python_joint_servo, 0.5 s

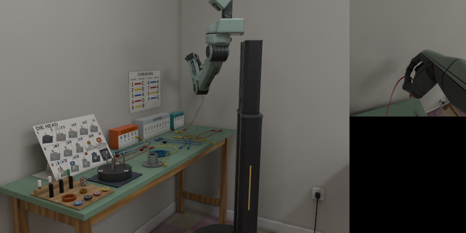R joints 74 49 85 -41 -90 64, 157 -766 439, 2 -48 -88, -83 -49 25, 0, tips 23 48 128, 28 62 131, 8 54 76, -14 52 67. Torso joints 778. Base. Camera 193 1939 586, 7 -98 -18, -100 -7 0
arm.servo_j([1.294, 0.850, 1.485, -0.715, -1.576, 1.110])
arm.gripper.move(0.000)
arm.move_thumb(0.023, 0.048, 0.128)
arm.move_index(0.028, 0.062, 0.131)
arm.move_middle(0.008, 0.054, 0.076)
arm.move_ring(-0.014, 0.052, 0.067)
torso.move(0.778)
base.move(0.000, 0.000, 0.000)

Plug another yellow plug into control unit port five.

arm.servo_j([1.364, 0.734, 1.401, -0.854, -1.552, 1.368])
arm.move_thumb(0.022, 0.051, 0.127)
arm.move_index(0.026, 0.059, 0.129)
arm.move_ring(-0.014, 0.052, 0.068)
